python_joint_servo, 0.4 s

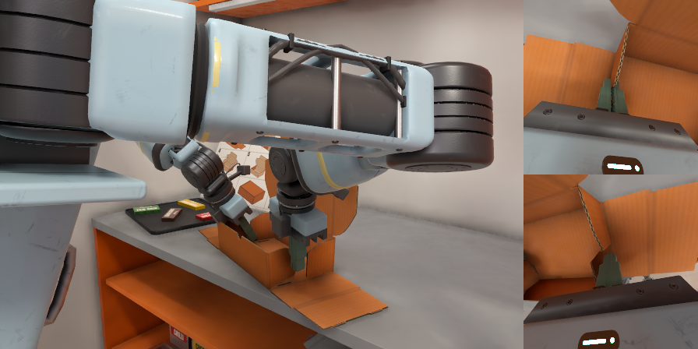R joints 104 27 -102 100 71 -66 90, 501 -75 46, 18 13 -98, -20 -97 -16, 0. L joints 112 32 -122 99 44 -44 80, 583 147 23, 54 -14 -83, -25 -97 0, 3. Torso joints 443. Base. Camera -49 -559 361, 67 71 -20, 73 -69 -1
right.servo_j([1.823, 0.479, -1.786, 1.748, 1.240, -1.153, 1.568])
right.gripper.move(0.000)
left.servo_j([1.955, 0.557, -2.133, 1.723, 0.766, -0.773, 1.403])
left.gripper.move(0.003)
torso.move(0.443)
base.move(0.000, 0.000, 0.000)

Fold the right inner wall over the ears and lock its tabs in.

right.servo_j([1.812, 0.871, -1.779, 1.972, 1.168, -0.933, 1.452])
left.servo_j([1.942, 0.559, -2.129, 1.720, 0.736, -0.771, 1.420])
left.gripper.move(0.000)
